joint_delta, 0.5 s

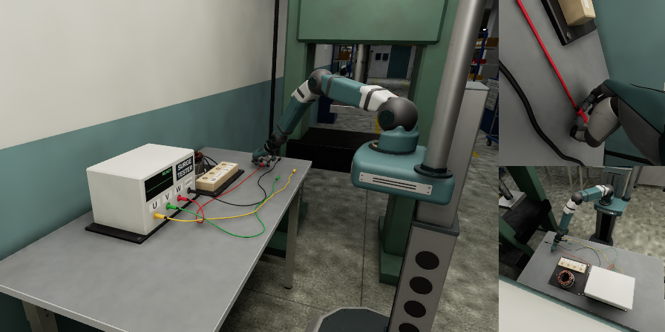R joints 27 72 74 -11 -41, 682 -333 0, 4 -47 -88, 100 8 0, 5, tips 17 32 106, 19 59 108, 7 43 74. Torso joints 707. Base. Camera -16 1090 572, 45 -83 -34, -87 -49 2

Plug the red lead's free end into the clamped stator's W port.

R500501500500500496t501508496i501491496m500500497 B500500500
